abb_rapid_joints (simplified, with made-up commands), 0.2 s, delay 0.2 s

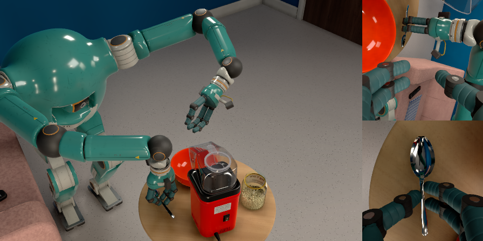R joints 131 21 -78 48 92 -90 -34, 636 70 34, -6 1 -100, 1 100 1, 2, tips 0 -10 145, 12 9 147, -12 10 146. L joints 133 108 -94 104 -21 55 -74, 555 245 206, 18 -84 -50, 16 -48 86, 30, tips 0 24 145, 12 -23 146, -12 -23 146. Torso joints 141. Camera 1370 -345 1024, -65 44 -62, 57 82 -2
T_ROB_R: MoveAbsJ [130.7,20.8,-77.8,48.1,91.9,-89.9,-33.8], v10, fine, tool0;
T_ROB_R: g_MoveTo 1.7;
T_ROB_R: Set_thumb [0.0,-9.5,145.1];
T_ROB_R: Set_index [11.5,8.9,146.6];
T_ROB_R: Set_middle [-11.5,9.6,146.5];
T_ROB_L: MoveAbsJ [132.8,108.0,-94.2,104.3,-20.6,55.2,-74.2], v10, fine, tool0;
T_ROB_L: g_MoveTo 30.3;
T_ROB_L: Set_thumb [0.0,24.3,145.2];
T_ROB_L: Set_index [11.5,-23.1,146.2];
T_ROB_L: Set_middle [-11.5,-23.1,146.2];
Set_torso [141.2];

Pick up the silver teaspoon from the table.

T_ROB_R: MoveAbsJ [135.7,21.6,-75.0,55.2,94.0,-95.4,-33.4], v300, fine, tool0;
T_ROB_R: g_MoveTo 0.0;
T_ROB_R: Set_thumb [0.0,-2.9,142.7];
T_ROB_R: Set_index [11.5,4.2,144.6];
T_ROB_R: Set_middle [-11.5,5.6,145.0];
T_ROB_L: MoveAbsJ [122.5,104.0,-97.6,107.1,9.7,42.7,-103.3], v300, fine, tool0;
T_ROB_L: g_MoveTo 30.8;
T_ROB_L: Set_thumb [0.0,24.5,145.3];
T_ROB_L: Set_index [11.5,-23.4,146.3];
T_ROB_L: Set_middle [-11.5,-23.4,146.3];
